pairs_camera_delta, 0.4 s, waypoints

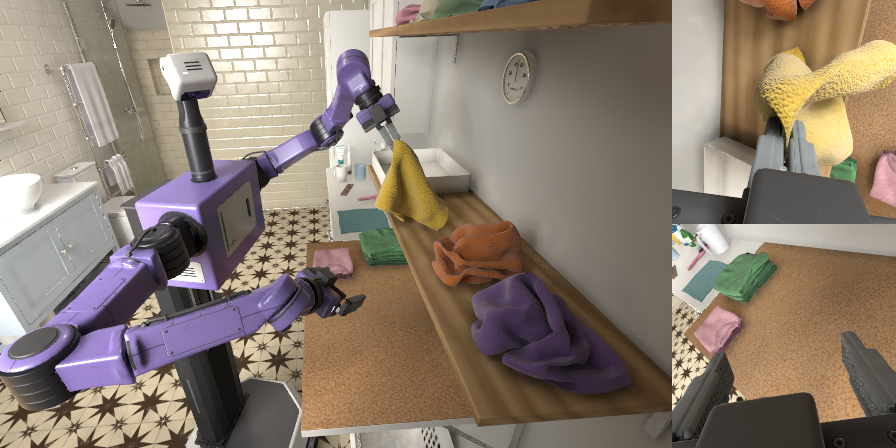R 11 139 759, 49 4 87, 74 50 -44, 94. L 153 -193 863, 54 80 26, -84 48 26, 8. Base. Camera 1647, -3 -88 -47

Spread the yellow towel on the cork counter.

R: position x=-4 y=+22 z=-9 rotation rx=+7.6 ry=-3.7 rz=-12.1 | L: position x=-56 y=-4 z=-5 rotation rx=-6.8 ry=+4.0 rz=-0.6 grip=-3 | base forward=+0 left=+0 turn_left=+0.0
